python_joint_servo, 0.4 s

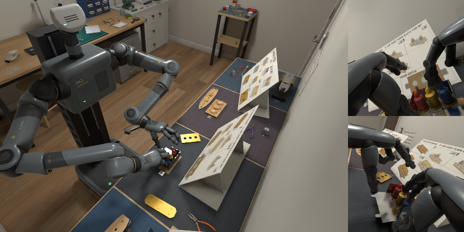R joints 47 64 -54 110 107 -28 -18, 569 -51 870, 0 49 -87, 55 73 41, 60, tips 17 9 124, 27 85 125, 6 85 125, -13 40 66. L joints 68 45 -97 120 -10 -98 125, 562 32 896, 67 1 -75, -72 -27 -64, 96, tips 17 13 122, 29 -106 123, 6 -107 125, -13 -40 66. Torso joints 568. Base. Camera 917 -446 1658, -40 59 -70, 81 59 3
right.servo_j([0.825, 1.126, -0.945, 1.923, 1.865, -0.489, -0.321])
right.gripper.move(0.060)
right.move_thumb(0.017, 0.009, 0.124)
right.move_index(0.027, 0.085, 0.125)
right.move_middle(0.006, 0.085, 0.125)
right.move_ring(-0.013, 0.040, 0.066)
left.servo_j([1.184, 0.788, -1.691, 2.091, -0.179, -1.715, 2.179])
left.gripper.move(0.096)
left.move_thumb(0.017, 0.013, 0.122)
left.move_index(0.029, -0.106, 0.123)
left.move_middle(0.006, -0.107, 0.125)
left.move_ring(-0.013, -0.040, 0.066)
torso.move(0.568)
base.move(0.000, 0.000, 0.000)

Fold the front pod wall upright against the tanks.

right.servo_j([0.827, 1.121, -0.950, 1.916, 1.864, -0.495, -0.318])
right.move_middle(0.006, 0.084, 0.125)
left.servo_j([1.183, 0.776, -1.712, 2.068, -0.185, -1.707, 2.198])
left.move_index(0.029, -0.106, 0.124)
left.move_ring(-0.013, -0.040, 0.067)
